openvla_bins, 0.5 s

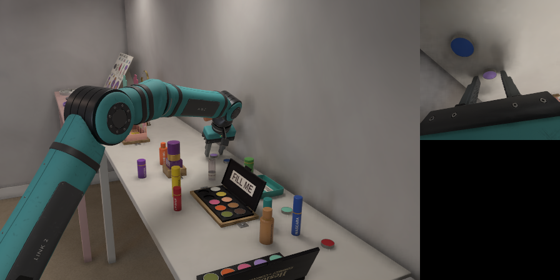R 15 45 1439, -18 72 67, -92 12 -37, 46. Camera 492, 0 -95 -30

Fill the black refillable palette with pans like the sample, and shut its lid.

128 125 127 128 128 128 63
